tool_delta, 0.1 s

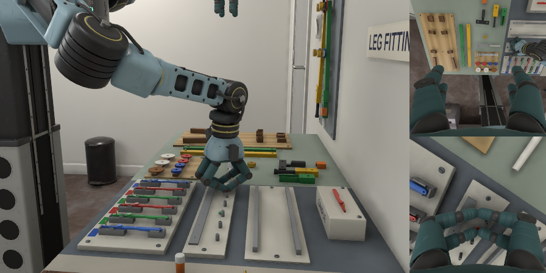R 37 320 833, -4 100 8, 92 0 40, 0, tips 19 -7 108, 19 7 109, -19 8 109, -19 -8 109. L 59 -93 1084, 0 100 0, -13 0 -99, 112, tips 19 66 131, 19 -66 131, -19 -66 131, -19 66 131. Base. Camera 316, 0 23 97, 100 1 0

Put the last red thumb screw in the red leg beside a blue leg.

R503494486500499492500t500501499i500499499m500498498r500502498 L500500500500500500500 B500500500
